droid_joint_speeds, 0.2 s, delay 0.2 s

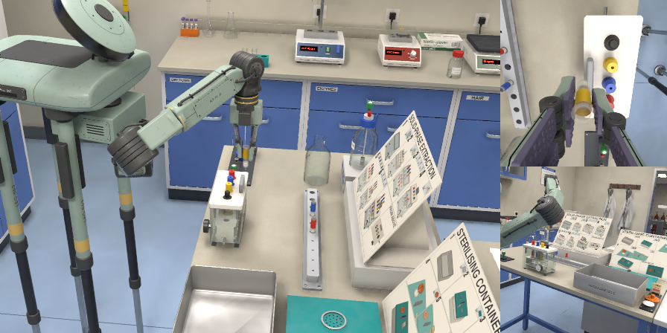R joints 66 119 -54 107 130 -111 135, 578 -5 275, 1 0 -100, -98 -21 -1, 17. Torso joints 612. Base. Camera 992 -1361 1026, -25 84 -49, 95 30 3

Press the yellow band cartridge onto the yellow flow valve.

[0.08, -0.13, -0.04, 0.25, -0.07, 0.10, 0.05, 0.93, 0.000, 0.000, 0.000, 0.00]
